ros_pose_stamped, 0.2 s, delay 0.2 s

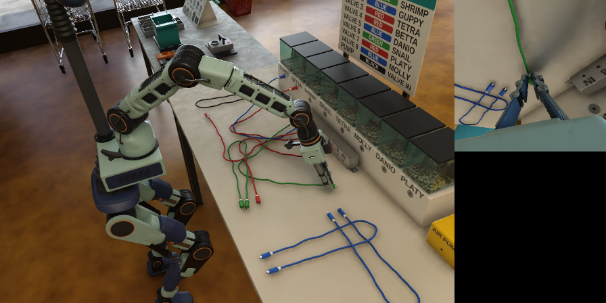R 589 -398 39, 28 -19 -94, 56 83 0, 13. Base. Camera 72 -1158 929, 19 75 -63, 94 -33 -10
pose: {position: {x: 0.5894, y: -0.3978, z: 0.0389}, orientation: {x: 0.288, y: 0.942, z: -0.050, w: 0.165}}
gripper: {position: 0.0135}
base: {forward: 0.0000, left: 0.0000, turn_left: 0.000}

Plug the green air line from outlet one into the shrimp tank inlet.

pose: {position: {x: 0.5899, y: -0.3977, z: 0.0943}, orientation: {x: 0.288, y: 0.942, z: -0.050, w: 0.165}}
gripper: {position: 0.0000}
